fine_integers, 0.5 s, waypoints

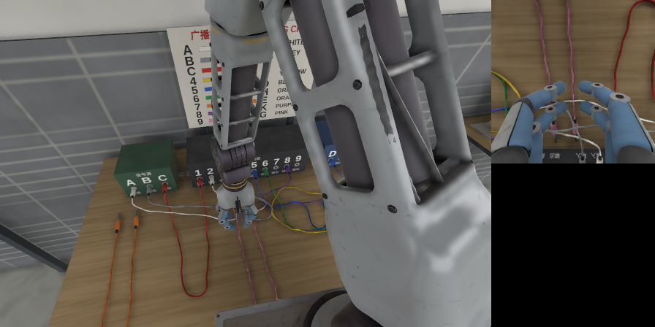R 570 145 63, -9 0 -100, -4 100 0, 19, tips 18 -18 146, 18 16 146, -18 18 146, -18 -17 146. Base. Head -10 47. Camera 250 176 637, 68 -12 -73, -17 -99 0
57019,14489,6332,583,-30471,-15,1875,1849,-1828,14612,1842,1647,14638,-1842,1796,14620,-1842,-1734,14626,0,0,0,-1714,8162

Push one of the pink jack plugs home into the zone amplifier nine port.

57118,14323,1918,-190,-30389,87,1544,1849,-1564,14616,1842,1611,14644,-1842,1577,14622,-1842,-1631,14629,0,-2,4,-1705,8166
